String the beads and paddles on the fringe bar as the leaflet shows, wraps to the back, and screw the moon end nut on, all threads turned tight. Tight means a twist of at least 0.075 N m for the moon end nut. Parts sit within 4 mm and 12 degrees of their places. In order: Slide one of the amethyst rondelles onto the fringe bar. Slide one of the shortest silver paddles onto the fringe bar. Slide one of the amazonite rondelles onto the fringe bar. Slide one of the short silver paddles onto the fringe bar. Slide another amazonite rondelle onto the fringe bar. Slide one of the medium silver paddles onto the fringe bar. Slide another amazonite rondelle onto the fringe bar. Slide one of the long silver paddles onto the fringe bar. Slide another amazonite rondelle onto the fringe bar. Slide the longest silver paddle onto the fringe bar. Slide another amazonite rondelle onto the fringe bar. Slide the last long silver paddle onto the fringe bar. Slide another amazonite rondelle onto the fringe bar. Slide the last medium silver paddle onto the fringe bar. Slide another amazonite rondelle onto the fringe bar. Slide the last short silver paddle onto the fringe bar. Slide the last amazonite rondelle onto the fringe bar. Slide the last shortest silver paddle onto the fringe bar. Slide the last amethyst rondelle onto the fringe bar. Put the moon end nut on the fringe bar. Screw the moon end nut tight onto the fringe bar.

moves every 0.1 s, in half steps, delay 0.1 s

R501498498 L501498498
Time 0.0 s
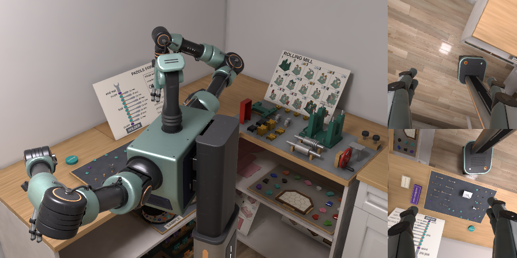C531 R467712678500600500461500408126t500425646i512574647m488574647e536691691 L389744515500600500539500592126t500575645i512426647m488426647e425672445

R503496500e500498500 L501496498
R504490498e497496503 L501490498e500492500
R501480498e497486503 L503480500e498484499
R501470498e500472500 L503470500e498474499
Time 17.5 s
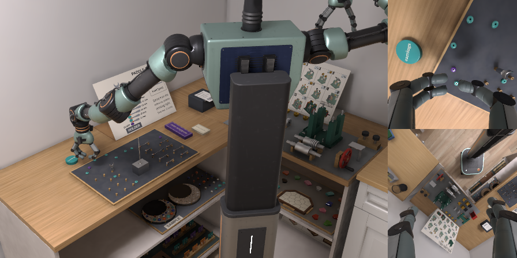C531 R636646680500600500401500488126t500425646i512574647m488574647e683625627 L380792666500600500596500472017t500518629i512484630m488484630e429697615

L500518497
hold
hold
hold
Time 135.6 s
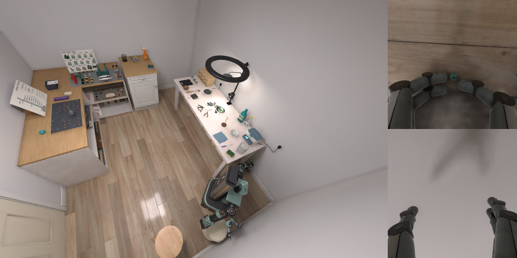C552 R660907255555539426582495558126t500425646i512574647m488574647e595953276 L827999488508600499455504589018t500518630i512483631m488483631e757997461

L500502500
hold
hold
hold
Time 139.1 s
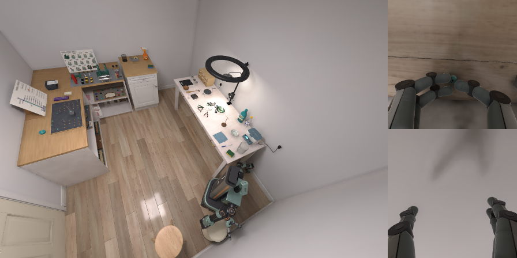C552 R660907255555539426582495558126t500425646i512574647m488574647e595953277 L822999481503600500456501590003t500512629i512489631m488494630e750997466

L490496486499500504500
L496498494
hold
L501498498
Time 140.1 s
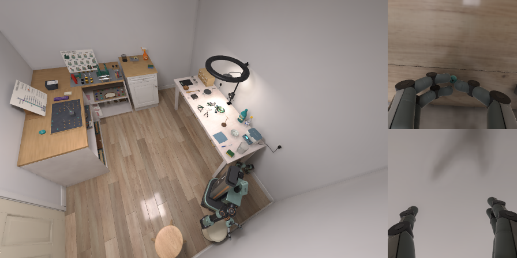C552 R660907255555539426582495558126t500425646i512574647m488574647e595953276 L820999476500600500454500589003t500512629i512489631m488494630e748997467

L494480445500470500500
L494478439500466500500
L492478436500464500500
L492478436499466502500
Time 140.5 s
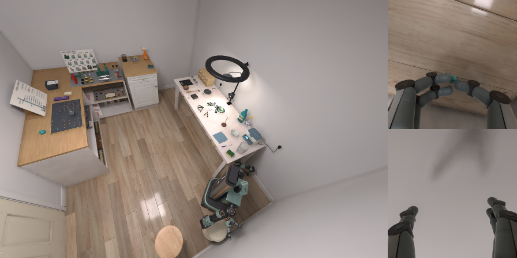C552 R660907255555539426582495558126t500425646i512574647m488574647e595953277 L818999466500600500437500578003t500512629i512489631m488494630e744997469

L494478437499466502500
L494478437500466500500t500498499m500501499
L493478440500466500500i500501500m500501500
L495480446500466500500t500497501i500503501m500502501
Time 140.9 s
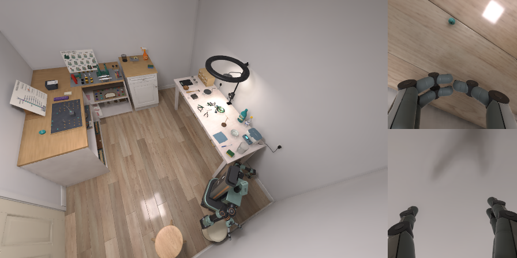C552 R660907255555539426582495558126t500425646i512574647m488574647e595953277 L817999452500600500420500559000t500509628i512493629m488494629e743998468

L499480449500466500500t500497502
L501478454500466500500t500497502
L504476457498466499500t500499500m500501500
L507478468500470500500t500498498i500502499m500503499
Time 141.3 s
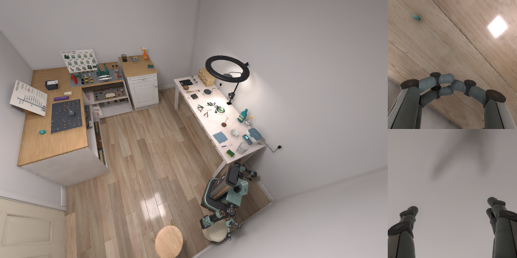C552 R660907255555539426582495558126t500425646i512574647m488574647e595953277 L816999441500600501406500535000t500506630i512495630m488495631e742999466

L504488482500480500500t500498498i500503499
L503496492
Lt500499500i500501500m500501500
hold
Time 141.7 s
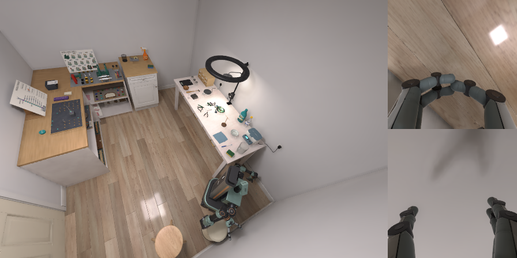C552 R660907255555539426582495558126t500425646i512574647m488574647e595953276 L817999437500600500403500524000t500506629i512496630m488497630e743999464

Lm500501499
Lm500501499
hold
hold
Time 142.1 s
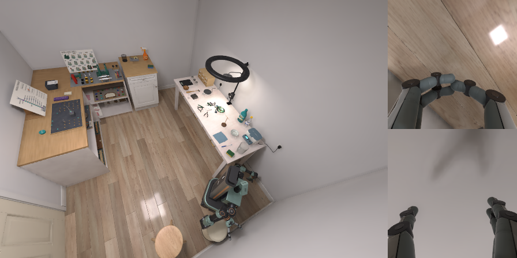C552 R660907255555539426582495558126t500425646i512574647m488574647e595953276 L817999437500600500403500524000t500506629i512496630m488497630e743999464

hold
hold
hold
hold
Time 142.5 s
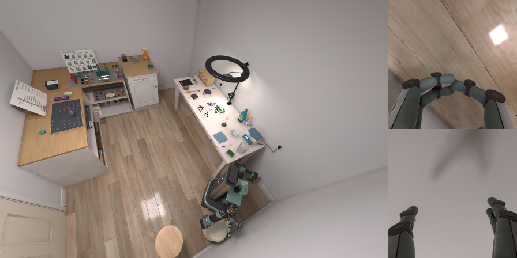C552 R660907255555539426582495558126t500425646i512574647m488574647e595953276 L817999437500600500403500524000t500506629i512496630m488497630e743999464

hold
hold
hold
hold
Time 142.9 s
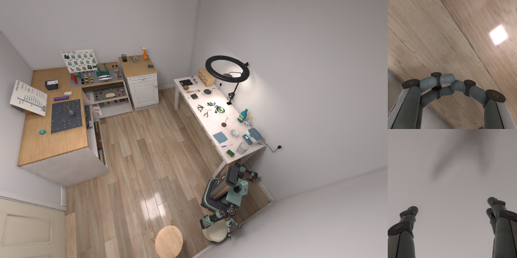C552 R660907255555539426582495558126t500425646i512574647m488574647e595953276 L817999437500600500403500524000t500506629i512496630m488497630e743999464

hold
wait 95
L501496496500492500500t500500501i500499500m500500501
L503492492500482500500t500512508i500489506m500489506
L504490489500474500500t500535516i500462516m500462516
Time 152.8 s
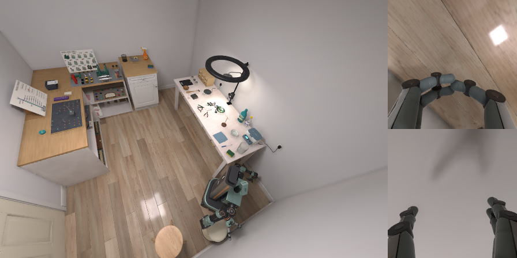C552 R660907255555539426582495558126t500425646i512574647m488574647e595953276 L817999437500600500402500522000t500506629i512496630m488496631e743999464

L506488487500468500500t500550515i500454516m500451516
L506488487500466500500t500542507i500453508m500458508
L505488487500466500500t500527501i500471501m500473501
L505488485500464500500t500513499m500485499
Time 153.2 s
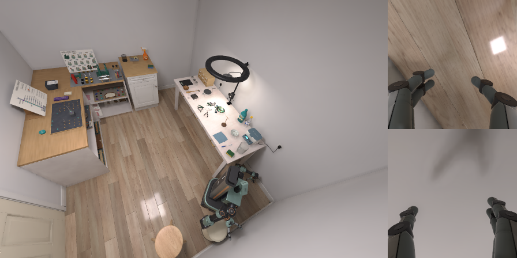C552 R660907255555539426582495558126t500425646i512574647m488574647e595953276 L818999435500600500400500500082t500551647i512452648m488452648e744999462

L505486485500464500500
L506486487500464500500m500496499
L506486487500464500500
L506488487500466500500
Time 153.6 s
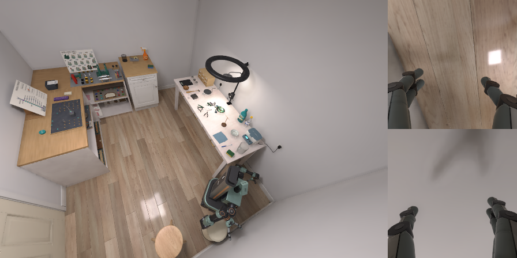C552 R660907255555539426582495558126t500425646i512574647m488574647e595953276 L819999432500600500403500474109t500564646i512438647m488438647e745999460

L505488487500466500500
L505488485500464500500
L505486485500464500500
L506488487500466500500
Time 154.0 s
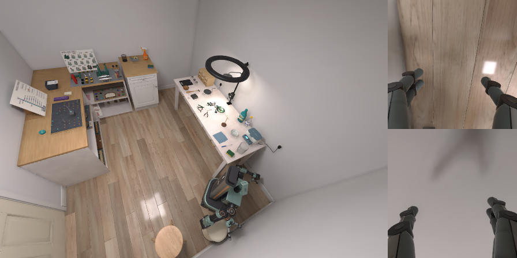C552 R660907255555539426582495558126t500425646i512574647m488574647e595953276 L820999429500600500413500450110t500564646i512437647m488437646e747999458

L506486487500466500500
L507488486500464500500
L505488485500464500500
L505488487500464500500
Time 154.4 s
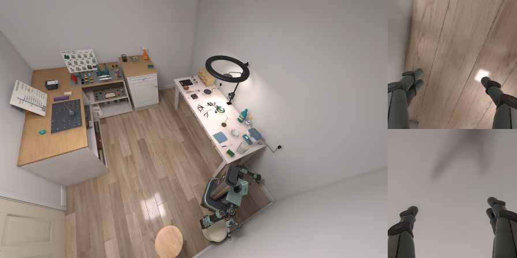C552 R660907255555539426582495558126t500425646i512574647m488574647e595953276 L821999426500600500426500433110t500564646i512437647m488437646e748999456

L506486487500466500500
L506486487500466500500
L505488487500464500500
L505488485500464500500
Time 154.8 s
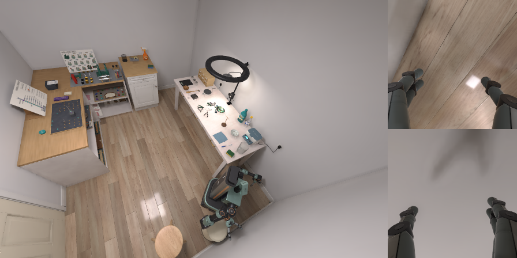C552 R660907255555539426582495558126t500425646i512574647m488574647e595953276 L823999423500600500449500414110t500564646i512437647m488437646e750999453

L505488485500464500500
L506486487500466500500
L506486487500466500500
L506486487500464500500
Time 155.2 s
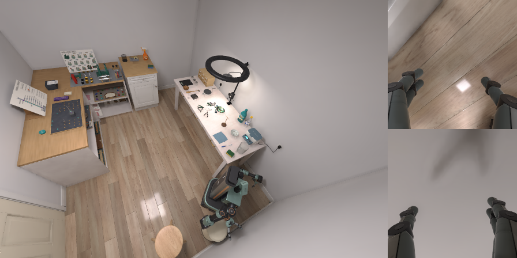C552 R660907255555539426582495558126t500425646i512574647m488574647e595953276 L824999420500600500472500404110t500564646i512437647m488437646e751999451

L505488487500464500500
L505488487500466500500
L505488485500464500500
L505488487500464500500
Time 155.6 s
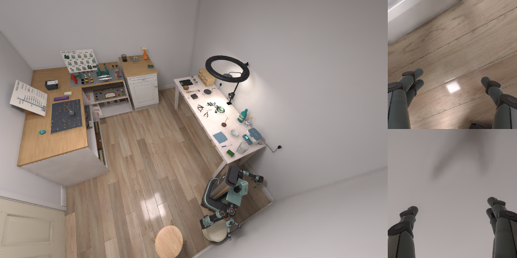C552 R660907255555539426582495558126t500425646i512574647m488574647e595953276 L825999418500600500495500400110t500564646i512437647m488437646e753999448

L506488487500466500500
L506486487500466500500
L505486487500464500500
L505488487500464500500
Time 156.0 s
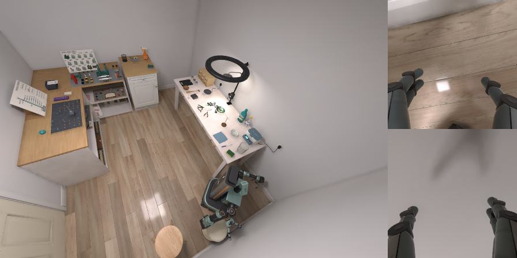C552 R660907255555539426582495558126t500425646i512574647m488574647e595953276 L826999415500600500523500403110t500564646i512437647m488437646e755999445

L507486486500464500500
L507486486500466500500
L505488487500468500500
L503492491500474500500
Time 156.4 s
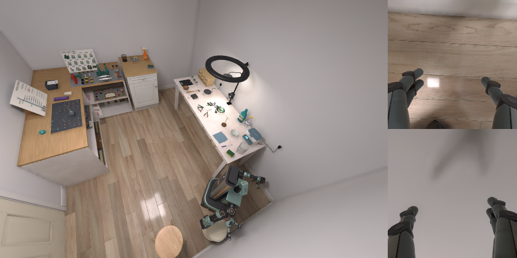C552 R660907255555539426582495558126t500425646i512574647m488574647e595953276 L827999412500600500548500412110t500564646i512437647m488437646e757999442

L502494494500482500500
L501496496
hold
hold
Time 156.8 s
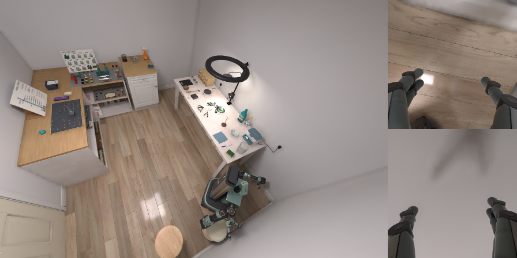C552 R660907255555539426582495558126t500425646i512574647m488574647e595953276 L828999410500600499559500419110t500564646i512437647m488437646e757999440

hold
L503500499500508500500t500508500i500492500m500493500
L504502493500518500500t500511500i500489500m500489500
L510506484500542500500
L517508476501564498500i500496500
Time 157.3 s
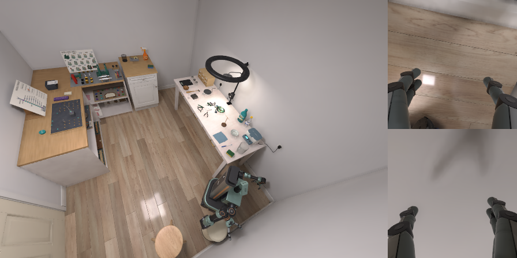C552 R660907255555539426582495558126t500425646i512574647m488574647e595953276 L828999409500600500554500416124t500571646i512430647m488430646e758999439

L521510471501574498500
L519510470500576500500
L518510472500576500500
L519510470500578500500
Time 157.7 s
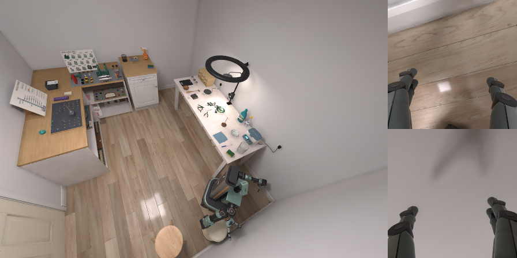C552 R660907255555539426582495558126t500425646i512574647m488574647e595953276 L832999404500600500508500400126t500575646i512426647m488426646e760999431

L519512470500578500500
L519510470501576498500
L519510470501576498500
L521510471500576500500
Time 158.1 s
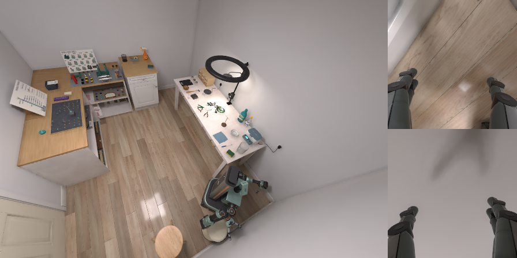C552 R660907255555539426582495558126t500425646i512574647m488574647e595953276 L836999398500600500453500412126t500575646i512426647m488426646e763999423

L519512470500578500500
L518510472500576500500
L519510470500578500500
L519510470498576499500
